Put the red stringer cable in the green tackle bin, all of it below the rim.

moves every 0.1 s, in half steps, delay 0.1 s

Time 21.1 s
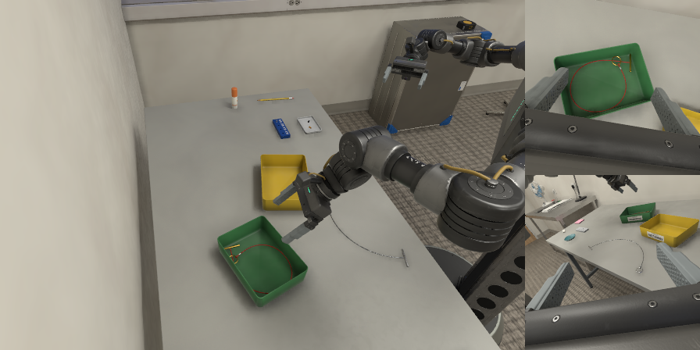C544 R628653530453517413413507548110e724651596 L517672388434574491486499599110e588605341

hold
hold
hold
hold
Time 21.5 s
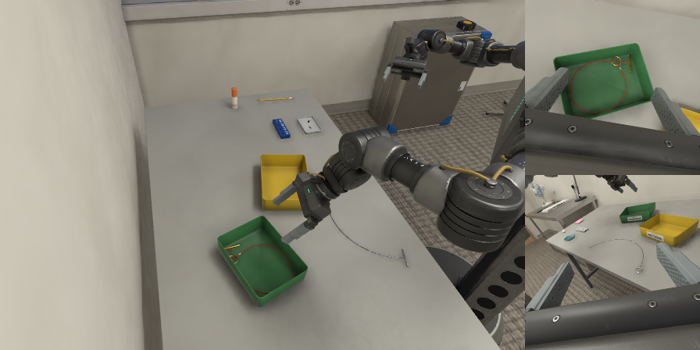C544 R628653531453517413413508548110e724651596 L516672388434574491486499599110e588605341

hold
hold
hold
hold
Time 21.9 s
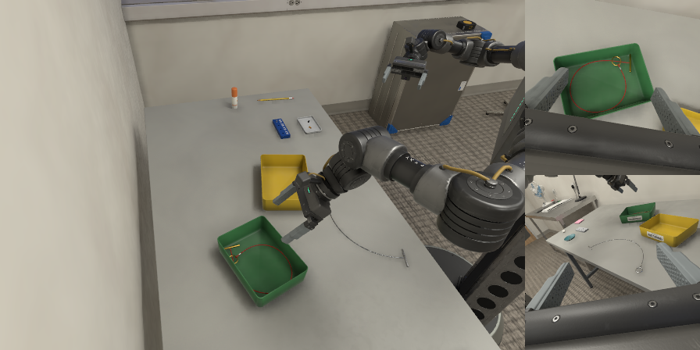C544 R628653531453517413413508548110e724651596 L516672388434574491486499599110e588605341

hold
hold
hold
hold
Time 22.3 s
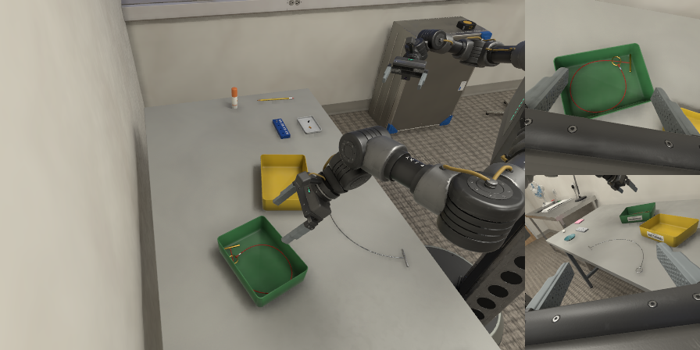C544 R628653531453517413413507548110e724651596 L516672388434574491486499599110e588605341

hold
hold
hold
hold
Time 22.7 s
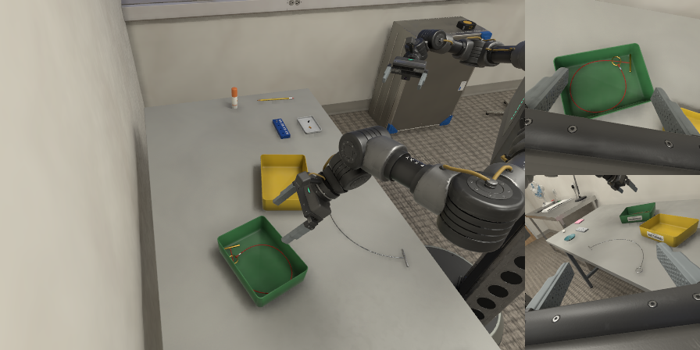C544 R628653531453517413413507548110e724651596 L516672388434574491486499599110e588605341

done
